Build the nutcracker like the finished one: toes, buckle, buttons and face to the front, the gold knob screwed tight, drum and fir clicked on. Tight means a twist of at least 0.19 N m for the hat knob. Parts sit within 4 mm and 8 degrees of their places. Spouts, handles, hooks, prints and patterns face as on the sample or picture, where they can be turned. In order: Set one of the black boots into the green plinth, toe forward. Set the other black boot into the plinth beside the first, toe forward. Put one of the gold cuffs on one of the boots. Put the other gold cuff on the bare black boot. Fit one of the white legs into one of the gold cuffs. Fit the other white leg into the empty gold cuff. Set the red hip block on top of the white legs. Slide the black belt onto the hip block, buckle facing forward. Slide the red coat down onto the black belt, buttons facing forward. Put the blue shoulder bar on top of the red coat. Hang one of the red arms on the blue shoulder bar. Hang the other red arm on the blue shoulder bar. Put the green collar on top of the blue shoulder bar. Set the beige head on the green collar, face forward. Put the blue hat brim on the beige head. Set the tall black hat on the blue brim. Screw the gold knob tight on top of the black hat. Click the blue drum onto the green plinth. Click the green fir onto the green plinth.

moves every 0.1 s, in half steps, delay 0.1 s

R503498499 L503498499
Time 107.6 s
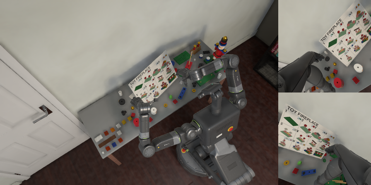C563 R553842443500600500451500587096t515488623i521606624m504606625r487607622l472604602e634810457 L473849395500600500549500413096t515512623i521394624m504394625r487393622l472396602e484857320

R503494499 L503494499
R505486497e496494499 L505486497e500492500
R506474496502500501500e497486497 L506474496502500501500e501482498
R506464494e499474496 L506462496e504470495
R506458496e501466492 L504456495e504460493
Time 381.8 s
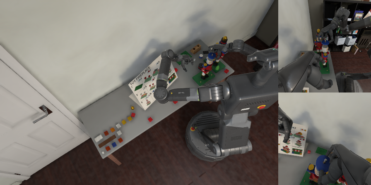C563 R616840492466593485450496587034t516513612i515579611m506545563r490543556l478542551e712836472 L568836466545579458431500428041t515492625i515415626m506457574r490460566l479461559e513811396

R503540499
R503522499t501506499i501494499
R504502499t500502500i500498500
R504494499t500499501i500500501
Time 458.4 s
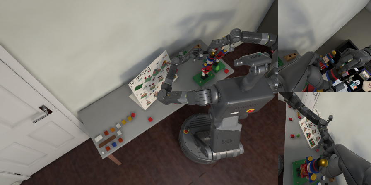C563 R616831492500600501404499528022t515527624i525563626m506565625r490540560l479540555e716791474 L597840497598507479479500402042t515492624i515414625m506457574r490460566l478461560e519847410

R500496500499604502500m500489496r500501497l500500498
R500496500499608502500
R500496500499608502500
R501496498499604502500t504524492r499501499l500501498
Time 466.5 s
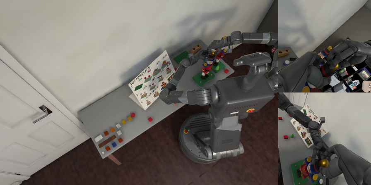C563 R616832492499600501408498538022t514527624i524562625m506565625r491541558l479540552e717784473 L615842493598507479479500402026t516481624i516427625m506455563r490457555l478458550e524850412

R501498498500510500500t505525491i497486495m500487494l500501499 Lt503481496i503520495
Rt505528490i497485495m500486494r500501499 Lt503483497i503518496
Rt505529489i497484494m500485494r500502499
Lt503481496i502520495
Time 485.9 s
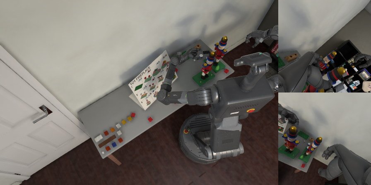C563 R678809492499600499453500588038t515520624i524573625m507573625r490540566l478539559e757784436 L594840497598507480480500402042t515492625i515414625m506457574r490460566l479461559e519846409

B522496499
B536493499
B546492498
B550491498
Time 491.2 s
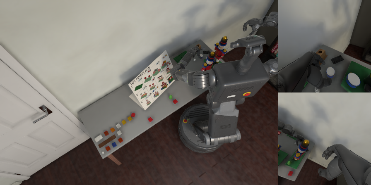C563 R680809520499600499454500589038t515520624i524573625m507573625r490540566l478539559e758784464 L614912551550586500500500400032t515486625i515421625m506457575r490459566l478461560e548850462

L511520497i500505500
L503510499t500495500i500505500
L503504499t500496500i500505500
L501500498t500496500i500505500
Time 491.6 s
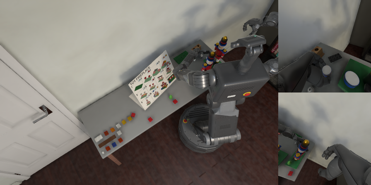C563 R680809520499600499454500589038t515520624i524573625m507573625r490540566l478539559e758784464 L617917551551586500499500400024t515480625i515426625m506457575r490459566l478461560e552851463

Lt500496500i500505500
Lt500495500i500506500
Lt501495499i501506499m500500499
Lt501484496i502516496m500500497r500500498l500500498
Lt503474491i504525491r500500497l501500497
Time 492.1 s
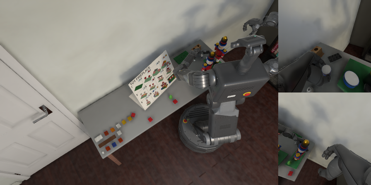C563 R680809520499600499454500589038t515520624i524573625m507573625r490540566l478539559e758784464 L617918551550586500499500400018t515477625i515431626m507457574r490459566l478461560e553852463

Lt503471490i504527490m500500497
L495484496t503471490i504529489m500500497r500500497l501499497
L492462491500502500500m500500497r500500497e471490499
L484438480500506500500m500500497l500500498
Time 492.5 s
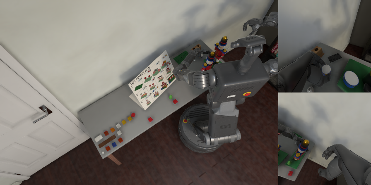C563 R680809521499600499454500589038t515520624i524573625m507573625r490540566l478539559e758784464 L616916550550586500499500400016t515475624i514432625m507456570r490459562l479460556e552851463

L472420465500512500500m500500497r500500497l500500498
L459410453500516500500
L454404447501518498500t502471490m500500497r500500497l500499498
L452404442499518497500
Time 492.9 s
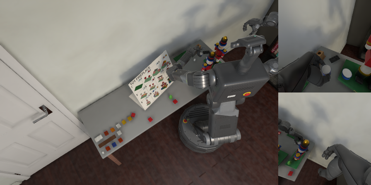C563 R680809520499600499454500589038t515520624i524573625m507573625r490540566l478539559e758784464 L611901544550587496492501400016t515475624i514432625m507456567r491459559l479460554e539848460

L450406441499516497500m500500497r499499498l500499498
L449410439498516499500e420444469
L447414436498518499500
L451420439500516500500m500499499r500499499l500499499
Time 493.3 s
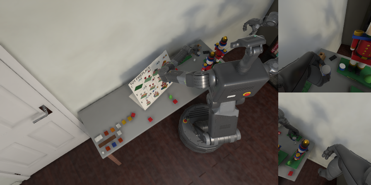C563 R680809520499600499454500589038t515520624i524573625m507573625r490540566l478539559e758784464 L601883532549586491481500402016t515475624i515432625m507456564r490459557l478459552e523839454

L458434448500514500500
L470452463498510499500
L485474482
hold
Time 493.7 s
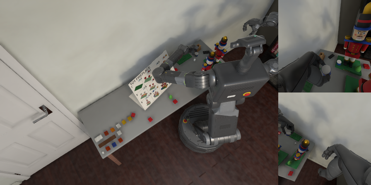C563 R680809520499600499454500589038t515520624i524573625m507573625r490540566l478539559e758784464 L594872523548586487473500404016t515475624i515432625m507455563r490458556l478458551e512830447

hold
hold
hold
L499498497 B499501504
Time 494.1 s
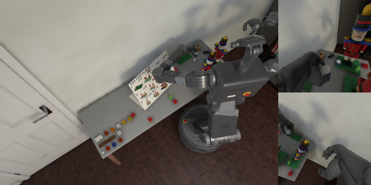C563 R680809520499600499454500589038t515520624i524573625m507573625r490540566l478539559e758784464 L594872523549586486473500404016t515475624i515432625m507455563r490458556l478458551e511829447

B495503515
B490507531
B485510547
B481513561
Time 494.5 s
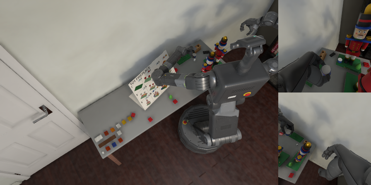C563 R673810521499600499449500586038t515520624i524573625m507573625r490540566l478539559e755784467 L587872518549586489479499402016t515475624i515432625m507455563r490458556l478458551e509829440

B477514569
B476515573
B475515574
B478513569
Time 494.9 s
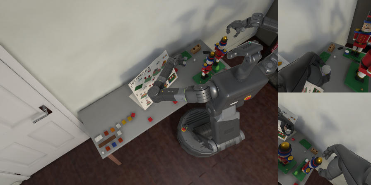C563 R646809516499600499433500574038t515520624i524573625m507573625r490540566l478539559e739784480 L563872497551586499498500400016t515475624i515432625m507455563r490458556l478458551e503829407

B480512560
B485509547
B489507533
B495503516
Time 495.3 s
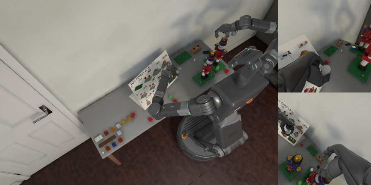C563 R627809509500600499422500562038t515520624i524573625m507573625r490540566l478539559e723784489 L547872476550586507515500401016t515475624i515432625m507455563r490458556l478458551e503829376

hold
hold
hold
hold
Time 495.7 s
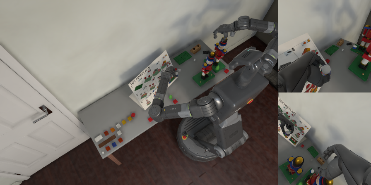C563 R625809509500600499421500561038t515520624i524573625m507573625r490540566l478539559e720784490 L546872475550586508516500401016t515475624i515432625m507455563r490458556l478458551e503829371

hold
L530516497500498500500
L563534500500494500500
L590550501500492500500
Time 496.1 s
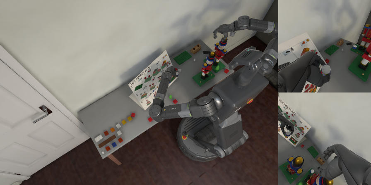C563 R625809508500600499421500561038t515520624i524573625m507573625r490540566l478539559e720784490 L550874475550586508517499401016t515475624i515432625m507455563r490458556l478458551e504830372

L594552502502492501500
L599554501502492501500
L599554501502492501500
L597554501502490501500
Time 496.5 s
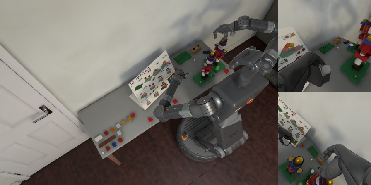C563 R625809509500600499421500561038t515520624i524573625m507573625r490540566l478539559e720784490 L568884476549586511522500403016t515475624i515432625m507455563r490458556l478458551e512842375

L595554500501490503500
L597556501501490503500
L597556501502492501500
L592552501500492500500e581552510
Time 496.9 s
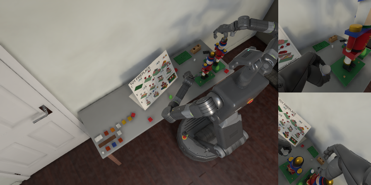C563 R625809509500600499421500561038t515520624i524573625m507573625r490540566l478539559e720784490 L587896476548587515528501404016t515475624i515432625m507455563r490458556l478458551e526856378

L584548501500492500500e577542509
L569538502502494501500e567534508
L553530499502494501500e554526501
L528516499e531514502
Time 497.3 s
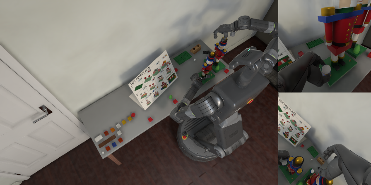C563 R626809509499600499421500561038t515520624i524573625m507573625r490540566l478539559e720784490 L603905477547587517533501405016t515475624i515432625m507455563r490458556l478458551e542864380

Le512504502
hold
L498498499
hold
hold
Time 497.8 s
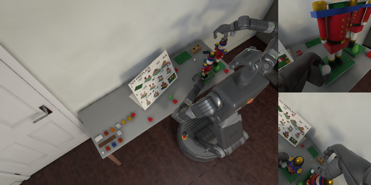C563 R625809508499600499421500561038t515520624i524573625m507573625r490540566l478539559e720784490 L605906477546587518534502406016t515475624i515432625m507455563r490458556l478458551e545866380

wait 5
L498500499
hold
hold
L498498499
hold
hold
hold
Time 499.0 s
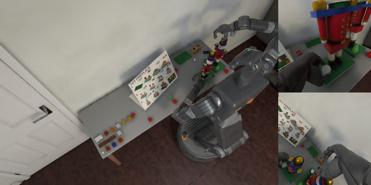C563 R625809508499600499421500561038t515520624i524573625m507573625r490540566l478539559e720784490 L605906477546587518534502406016t515475624i515432625m507455563r490458556l478458551e545866380

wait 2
L499502497499500502500
L497508495499500504500
L499512496
L499512497
L498510499
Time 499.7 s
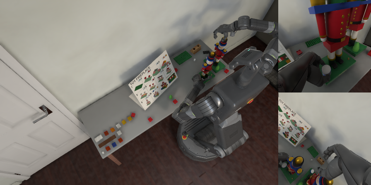C563 R625809508499600499421500561038t515520624i524573625m507573625r490540566l478539559e720784490 L605908477545588518534502406016t515475624i515432625m507455563r490458556l478458551e546866380

L498510499
L498510499
L498508499
L498506499
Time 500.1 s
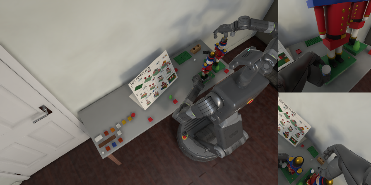C563 R625809508499600499421500561038t515520624i524573625m507573625r490540566l478539559e720784490 L605910477545588518534502406016t515475624i515432625m507455563r490458556l478458551e546867380

hold
hold
hold
L498502499
L498508499
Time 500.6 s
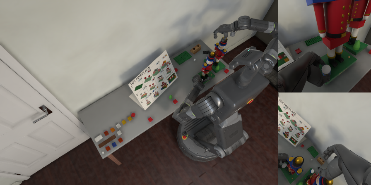C563 R625809508499600499421500561038t515520624i524573625m507573625r490540566l478539559e720784490 L605911477545588518534502406016t515475624i515432625m507455563r490458556l478458551e547867380

L499512497
L499516497
L499518497
L498520499
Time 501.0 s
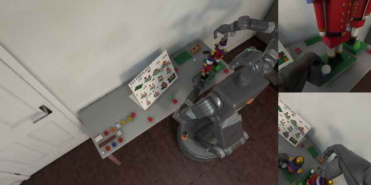C563 R625809508499600499421500561038t515520624i524573625m507573625r490540566l478539559e720784490 L605912477545587518534502406016t515475624i515432625m507455563r490458556l478458551e547867379

hold
hold
L499514497
L499508497
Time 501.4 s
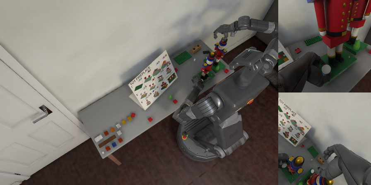C563 R626809508499600499421500561038t515520624i524573625m507573625r490540566l478539559e720784490 L605912477546587518534502406017t516476624i515433625m507455563r490458556l478458551e547867379

L499506497
hold
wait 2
L498500499
L498494499
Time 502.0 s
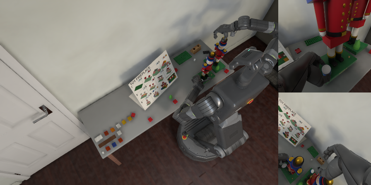C563 R626809508499600499421500561038t515520624i524573625m507573625r490540566l478539559e720784490 L605912477545587518534502406017t516475624i515432625m507455563r490458556l478458551e547867379

L498494499
L498494499
hold
hold
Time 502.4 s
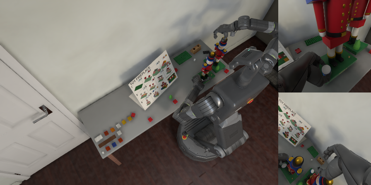C563 R626809509499600499421500561038t515520624i524573625m507573625r490540566l478539559e720784490 L605912477545588517534501406017t515475624i515432625m507455563r490458556l478458551e547867379

L498496499t501485496i502515496
L498498499t500501500i500501500
Li500499500
Lt500501500i500498500
Lt500501500i500498500
Lt500502500i500498500
Lt500508500i500492500m500501504r500502502l501502502
Lt500506500i500493500m500500506r500502506l500501502
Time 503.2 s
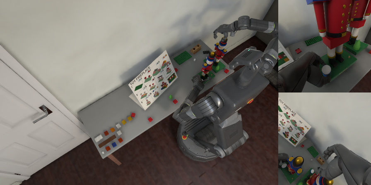C563 R625809508499600499421500561038t515520624i524573625m507573625r490540566l478539559e720784490 L605911477545588518534502406022t515479625i515429626m507455563r490458556l478458551e547867379

Lm500500507r500501506l501502506
Lt500501500m499500506r500500504l500501505
Rt500499500i500502500 Lm499501505r500500502l500501503
Rt500492502i499510502m499492496 Lr500500502l500500502
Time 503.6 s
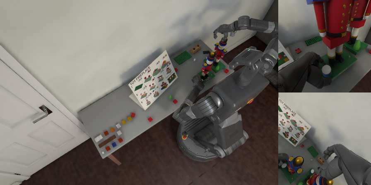C563 R625809508499600499421500561038t515520624i524573625m507573625r490540566l478539559e720784490 L605912477545588518534502406031t515485625i515422626m507456570r490460562l479460556e547867379

Rt500481501i496521501m498478480 Lm500500502r500500502l500500502
Rt500473499i494525499m499472461 Lr500500502
Rt500475497i494522496m501480455 Lr500500502
Ri495513497m501492470 Ll501500501
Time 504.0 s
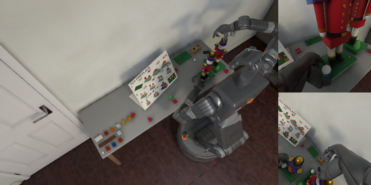C563 R625809508499600499421500561053t515504626i520593627m505552606r490540566l478539559e720784490 L605912477545588518534502406031t515485625i515422626m506457574r490460564l478460558e547867379

Rm501498489
Rm500500496
Rm500500498
R480504491497502501500t500510502i499495502 L487488494500504500500
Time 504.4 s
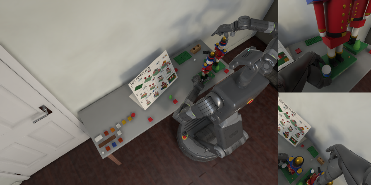C563 R625809508499600499421500561071t515488623i515606624m506543576r490540566l478539559e720784490 L605912477545588518534502406031t515485625i515422626m506456574r490460566l479460559e547867379

R449516481492504506500t500516502i499489502 L464468488500508500500
R417530470488506511500t500516501i500489501 L433454480500516500500
R403538463485506512500t500511500i500488500 L408450472499524497500e386438489
R400546458485508514500t500509500i500490500 L396454465499528497500e372416485
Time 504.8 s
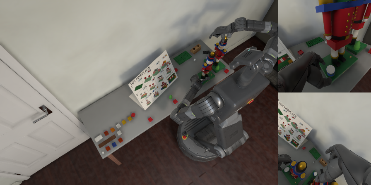C563 R618812505496600495422500563053t515502625i515596626m506544574r490540566l478539559e714784494 L599907475546588515529502404031t515485625i515422626m506456574r490460566l479460559e539864378

R405552456485510514500t500512500i500488500 L393456460499530497500
R412558454485510514500t500513500i500488500 L395456455501528498500
R422564451485510514500t500510500i500489500 L399456448501526498500
R427568446487510515500t500501500i500497500e437530525 L401454442499522497500
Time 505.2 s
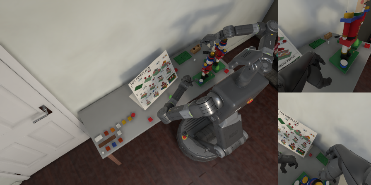C563 R598822497487598485426501567033t515515625i515582625m506544574r490540566l478539559e701786501 L579898467548587506510501401031t515485625i515422626m506456574r490460566l479460559e516847374

R433572442486512516500t501510498i501488498m500500498r500500498l501500499 L405454437498518499500
R436574439486512516500t500501500i500496500m501500500r499500500l501500500 L408456434498514499500
R443578437486512516500t501506499i501492499m500500499r500500499 L409458430500510500500
R449580437486512516500t501516496i502484496m500500498r500500498l500501498 L412460429499508502500
